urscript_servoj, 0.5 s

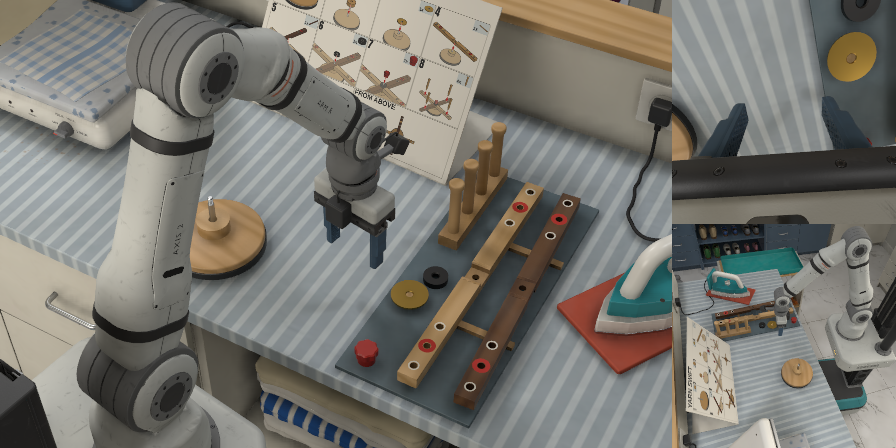R joints 2 15 126 1 39 -1, 464 -12 93, 0 1 -100, -3 -100 -1, 71. Torso joints 510. Camera -426 -718 1261, 55 45 -70, 62 -78 -2
servoj([0.0347, 0.2592, 2.1933, 0.0120, 0.6849, -0.0102])
rq_move(91)
set_torso([0.510])

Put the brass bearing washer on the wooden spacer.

servoj([0.2147, 0.3414, 2.1117, -0.0025, 0.6855, -0.1597])
